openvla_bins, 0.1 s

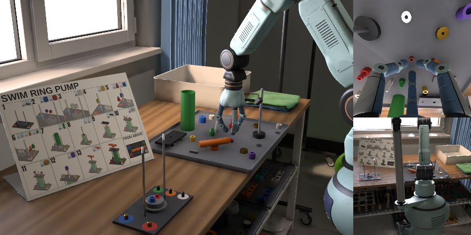R 194 42 1462, 0 95 31, -83 18 -54, 22, tips 0 -19 146, 16 10 146, -16 10 146. Base. Camera 565, 0 -95 -32

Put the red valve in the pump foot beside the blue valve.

128 130 129 128 128 128 40 128 128 128 128 128 128 128 128 128 128 128 128
